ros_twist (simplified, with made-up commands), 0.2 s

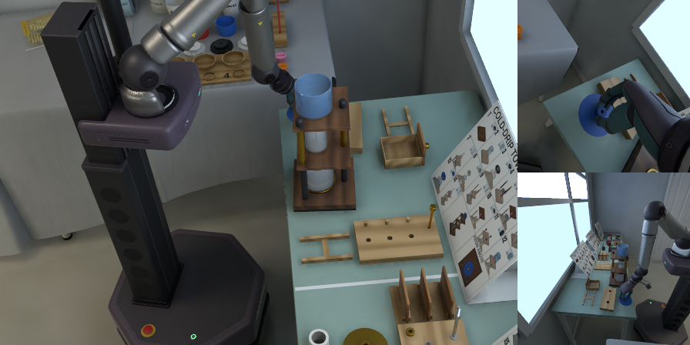R 387 296 72, 0 0 -100, 76 65 0, 15, tips 15 31 124, 24 61 125, 6 63 125, -10 41 57, -22 42 52. Base. Camera 726 -1293 1490, -21 66 -72, 97 20 -10

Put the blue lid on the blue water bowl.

twist: {linear: {x: 0.026, y: -0.071, z: 0.223}, angular: {x: 0.01, y: 0.00, z: 0.15}}
gripper: {position: 0.000}
thumb: {thumb_x: 0.000, thumb_y: 0.000, thumb_z: 0.000}
index: {index_x: 0.000, index_y: 0.000, index_z: 0.000}
middle: {middle_x: 0.000, middle_y: 0.000, middle_z: 0.000}
ring: {ring_x: 0.000, ring_y: 0.000, ring_z: 0.000}
little: {little_x: -0.003, little_y: 0.004, little_z: -0.007}
cmd_vel: {linear: {x: 0.000, y: 0.000}, angular: {z: 0.00}}
